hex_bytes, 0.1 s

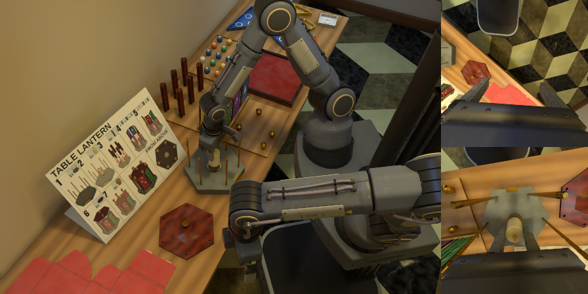R -22 1072 810, 0 100 0, -50 0 -86, 36. L 50 864 368, 0 100 0, 20 0 -98, 110. Base. Camera 1987, 0 79 61, 100 0 0

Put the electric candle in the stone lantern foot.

802800826800800800C28800800800800800800000800800800
